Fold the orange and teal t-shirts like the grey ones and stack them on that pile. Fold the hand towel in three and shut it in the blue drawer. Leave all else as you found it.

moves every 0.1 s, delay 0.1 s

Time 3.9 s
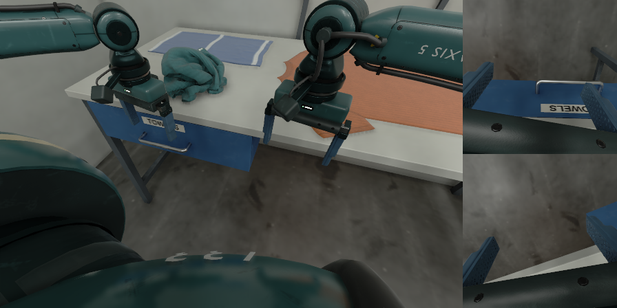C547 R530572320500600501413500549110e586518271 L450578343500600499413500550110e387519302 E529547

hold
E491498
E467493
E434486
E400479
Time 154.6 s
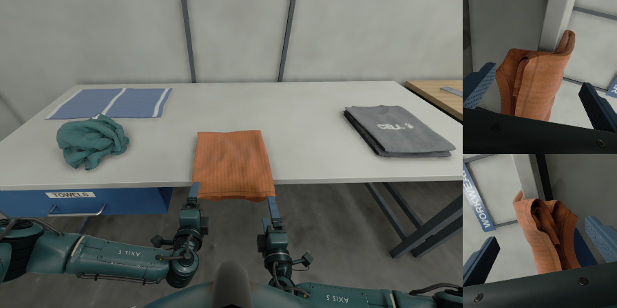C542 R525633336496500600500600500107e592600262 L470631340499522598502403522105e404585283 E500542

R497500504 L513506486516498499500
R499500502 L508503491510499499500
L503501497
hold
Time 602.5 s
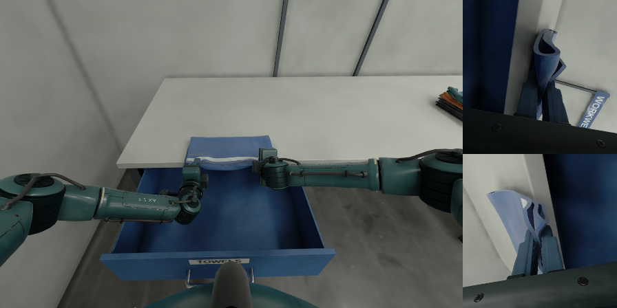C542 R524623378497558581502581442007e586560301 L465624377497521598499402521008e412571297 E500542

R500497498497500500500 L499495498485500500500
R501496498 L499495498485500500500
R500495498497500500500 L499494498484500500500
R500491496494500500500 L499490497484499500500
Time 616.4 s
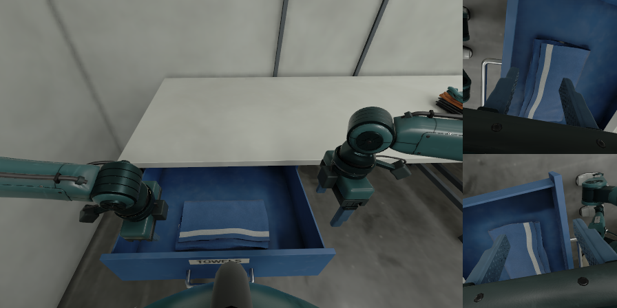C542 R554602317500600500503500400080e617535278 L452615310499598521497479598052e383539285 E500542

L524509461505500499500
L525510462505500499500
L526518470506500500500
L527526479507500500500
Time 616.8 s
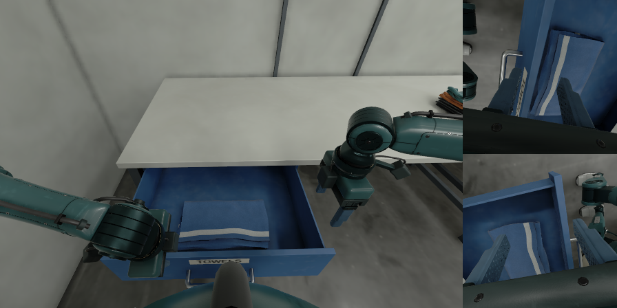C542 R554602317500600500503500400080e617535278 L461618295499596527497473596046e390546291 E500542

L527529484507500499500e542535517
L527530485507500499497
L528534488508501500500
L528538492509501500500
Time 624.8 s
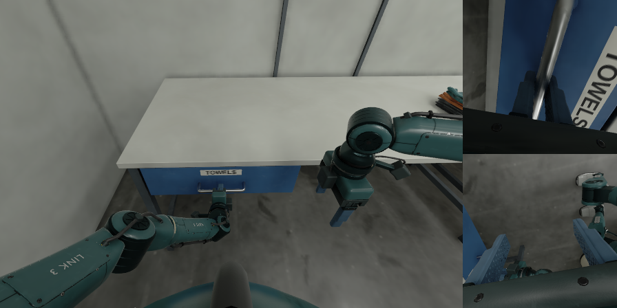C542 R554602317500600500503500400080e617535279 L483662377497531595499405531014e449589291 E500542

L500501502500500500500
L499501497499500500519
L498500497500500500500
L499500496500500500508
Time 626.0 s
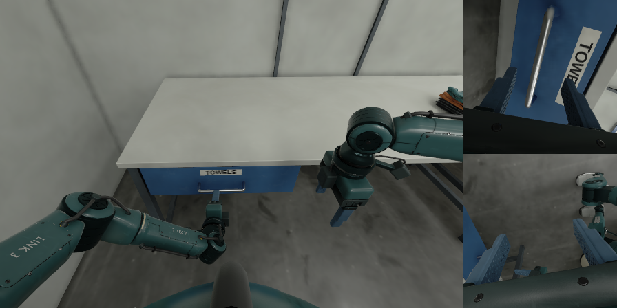C542 R554602317500600500503500400080e617535278 L480653355498539592499408539057e430582296 E500542

L477481470489499500500
L476480471489500500504
L474477474488500500500
L473475477487500500503e464468497
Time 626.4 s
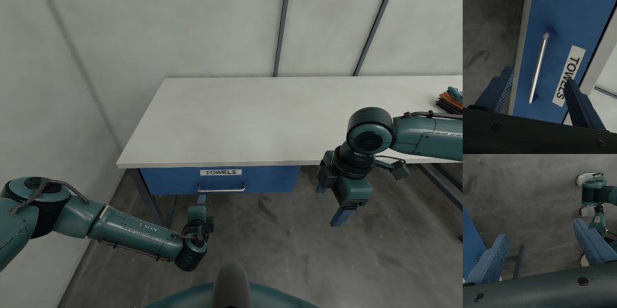C542 R554602317500600500503500400080e617535278 L471644342498554584499416554064e413572297 E500542

L472474479486500500500
L472474479485499501503
L472474479485499501500
L472474479486500500504
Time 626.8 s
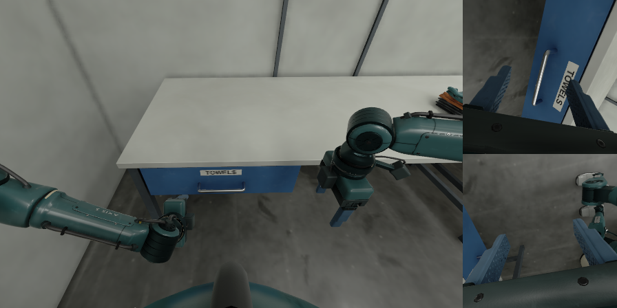C542 R554602317500600500503500400080e617535278 L459633332498570571498429570070e398559294 E500542

L473475483487500500500
L475477487488500500503
L476478489488499501500
L476478488488499501503e478473478
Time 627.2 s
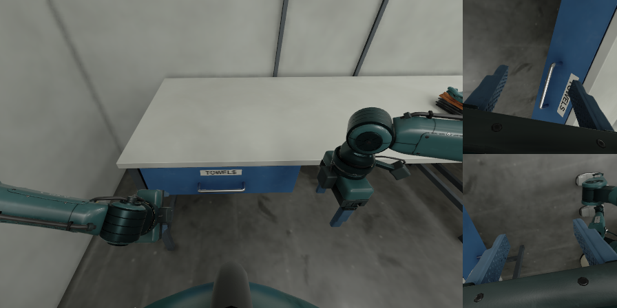C542 R554602317500600500503500400080e617535278 L449622325499582557498443582077e384546285 E500542

Re499500500 L475477488488500500500e480474475
L477479489489500500500
L486487493493500500500
L496495498497500500500
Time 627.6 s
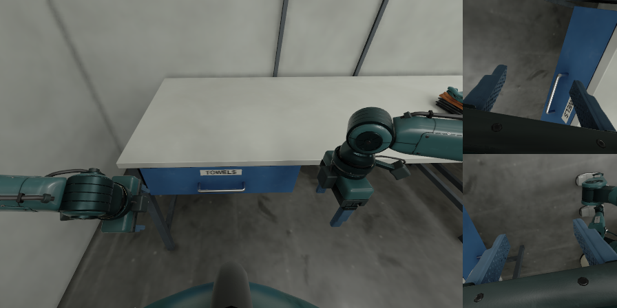C542 R554602317500600500503500400080e617535278 L439612320499590543498457590080e375535275 E500542

hold
hold
E498500
E482494
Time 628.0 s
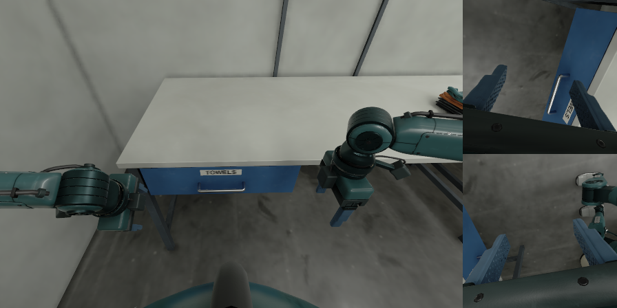C542 R554602317500600500503500400080e617535278 L439612320499591542498458591080e374535273 E500542

E453482
E418469
E390458
E376453
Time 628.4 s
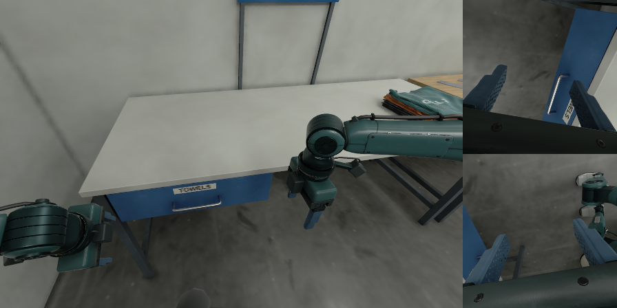C537 R533604326500600500524500403080e603537302 L420614304490591541478458588080e367536245 E487537

E379455
E400462
E435475
hold
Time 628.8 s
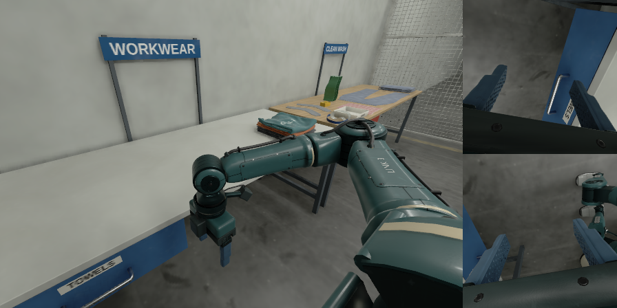C527 R482608330500600500567500426080e555542342 L393618257472591532439458567080e374541180 E459527

hold
hold
hold
hold
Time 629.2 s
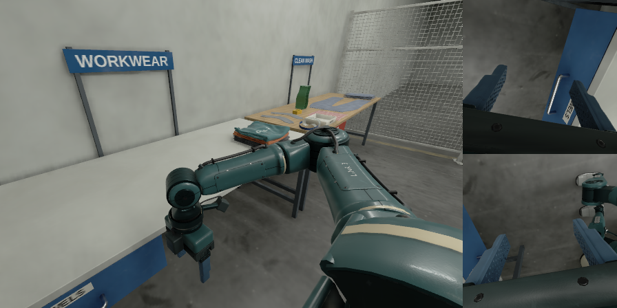C525 R475609328500600500572500431080e547542346 L391619250470591529435458563080e378542171 E455525

hold
hold
hold
hold
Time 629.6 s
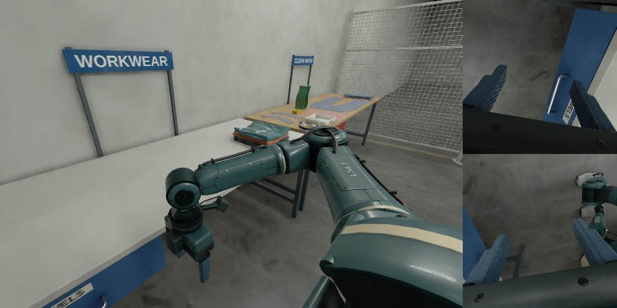C525 R475609328500600500572500431080e546542346 L391619249470591529434458563080e378542171 E455525

hold
hold
hold
hold
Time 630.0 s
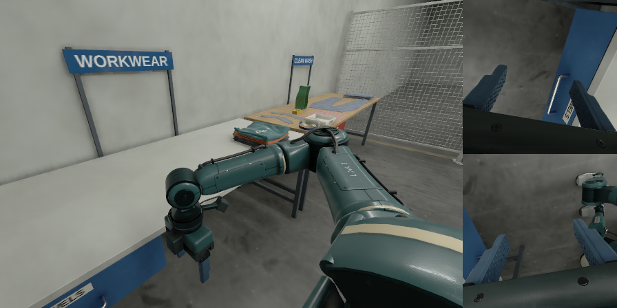C525 R475609328500600500572500431080e546542346 L391619249470591529434458563080e378542171 E455525

done
